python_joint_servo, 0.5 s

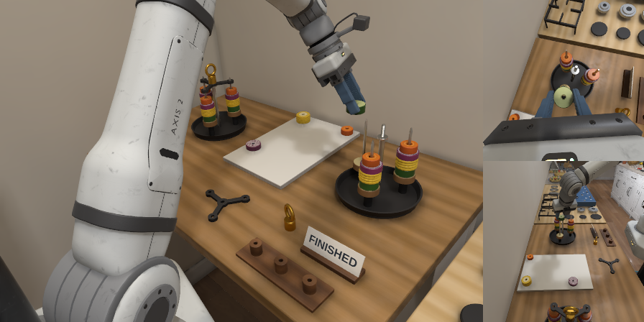R joints -30 32 84 -33 67 -76, 631 196 1061, 24 -43 -87, -87 -49 0, 36. Torso joints 500. Base. Camera 72 -319 1393, 39 76 -52, 85 -52 -11
arm.servo_j([-0.516, 0.564, 1.473, -0.569, 1.172, -1.328])
arm.gripper.move(0.036)
torso.move(0.500)
base.move(0.000, 0.000, 0.000)

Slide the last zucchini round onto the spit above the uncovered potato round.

arm.servo_j([-0.479, 0.578, 1.461, -0.578, 1.169, -1.334])
arm.gripper.move(0.033)
